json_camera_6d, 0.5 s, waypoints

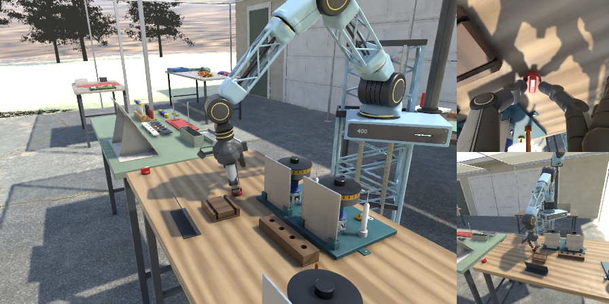R 27 113 1072, 21 90 38, 2 -40 92, 19, tips 0 -22 176, 30 125 157, 0 20 178, -30 125 157. Base. Camera 1362, -3 -94 -33
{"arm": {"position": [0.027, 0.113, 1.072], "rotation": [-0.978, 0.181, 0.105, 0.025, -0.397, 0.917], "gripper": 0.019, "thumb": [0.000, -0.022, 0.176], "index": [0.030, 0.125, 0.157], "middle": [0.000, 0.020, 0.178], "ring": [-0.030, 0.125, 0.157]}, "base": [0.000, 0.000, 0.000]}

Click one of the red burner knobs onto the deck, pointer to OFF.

{"arm": {"position": [0.027, 0.114, 1.073], "rotation": [-0.978, 0.180, 0.104, 0.024, -0.397, 0.917], "gripper": 0.011, "thumb": [0.000, -0.017, 0.176], "index": [0.030, 0.125, 0.157], "middle": [0.000, 0.015, 0.178], "ring": [-0.030, 0.125, 0.156]}, "base": [0.000, 0.000, 0.000]}
